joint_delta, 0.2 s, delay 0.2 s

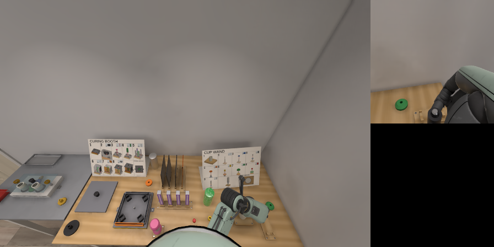R joints 27 -8 123 -34 -84 91, 426 -300 209, 47 -18 -86, -40 -91 -3, 7, tips 23 37 128, 24 73 130, 8 54 76, -14 52 67. Torso joints 751. Head 9 40. Camera 114 13 979, 76 12 -64, 16 -99 0

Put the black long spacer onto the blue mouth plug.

R500481429491576553493t500505499i501493496m500500500r500500500
